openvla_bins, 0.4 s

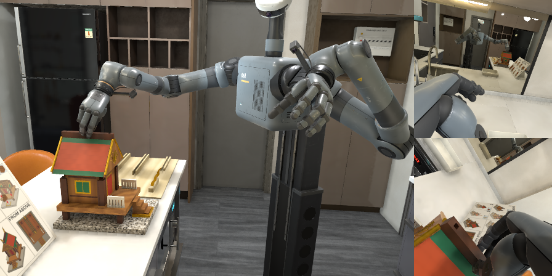R -385 -20 1067, -39 89 23, -5 23 -97, 10, tips 17 33 123, 25 59 125, 6 60 125, -13 42 57. L 162 -45 676, -73 68 -8, -23 -14 96, 96, tips 17 13 122, 29 -106 123, 6 -107 125, -18 -107 121. Base. Camera 1493, 3 -96 -27

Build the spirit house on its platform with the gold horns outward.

128 136 130 128 128 128 0 128 128 128 128 128 128 128 128 128 128 129 127 128 128 128 128 128 128 255 128 128 128 128 128 128 128 128 128 128 128 128 128 128 128
